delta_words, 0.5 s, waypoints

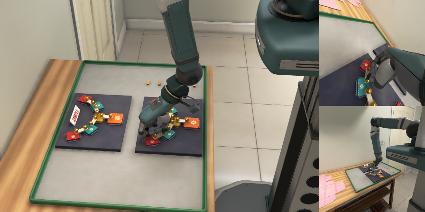R -24 910 908, 2 100 1, -97 2 -23, 0, tips 17 39 101, 21 51 102, 6 40 64. Base. Camera 945, -1 66 75, 100 1 0

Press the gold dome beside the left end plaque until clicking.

R right 2 down 18 away 2 tipaway 0i500499501m500500500 B500500500
